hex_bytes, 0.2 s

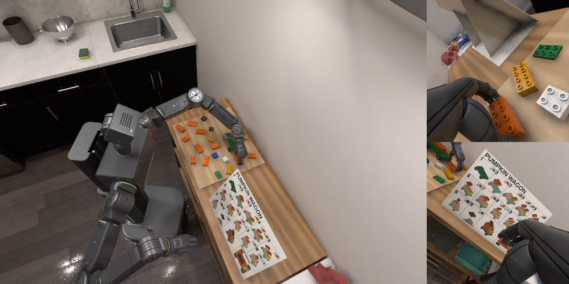R -104 1008 169, 0 100 0, 94 0 33, 81, tips 13 -10 103, 18 89 104, 3 90 105, -11 90 102, -24 88 86. L 174 1207 680, 0 100 0, -25 0 97, 58, tips 13 -5 105, 20 -76 105, 5 -76 105, -8 -34 51, -18 -33 46. Base. Camera 2068, 2 83 55, 100 -2 0

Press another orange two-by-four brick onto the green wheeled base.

80080080080080080000080080080080080080080080080080080080080080080080E9086C87FE7FE7F275C8008008008008008008008008008018017EF7F78007EE800800800
